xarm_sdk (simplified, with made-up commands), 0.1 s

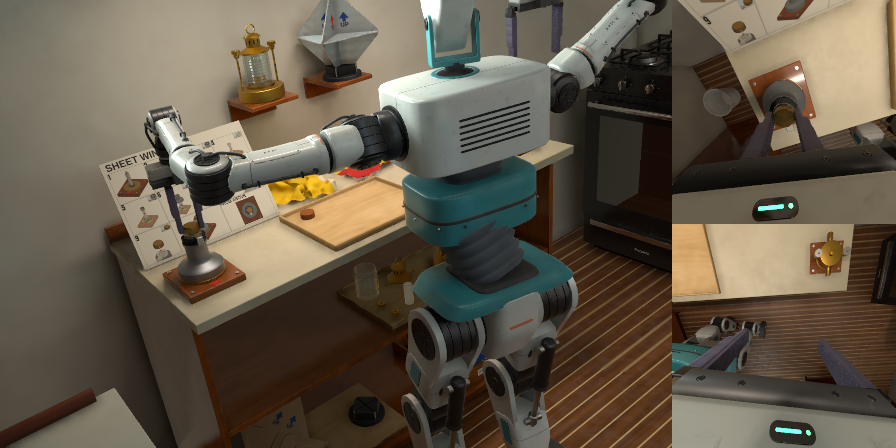R 311 -401 1218, 0 0 -100, 0 -100 0, 128. L 361 573 1004, 0 0 -100, 1 -100 0, 38. Base. Camera -1112 752 1648, 84 -31 -44, -40 -90 -13
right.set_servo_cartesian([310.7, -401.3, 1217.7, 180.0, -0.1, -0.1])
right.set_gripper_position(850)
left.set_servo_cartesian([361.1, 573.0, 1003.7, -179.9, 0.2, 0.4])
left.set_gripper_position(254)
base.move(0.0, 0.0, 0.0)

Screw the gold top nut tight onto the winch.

right.set_servo_cartesian([310.8, -401.6, 1217.5, 180.0, -0.1, -0.1])
left.set_servo_cartesian([361.3, 572.2, 1003.6, -180.3, -0.1, -26.6])
left.set_gripper_position(189)
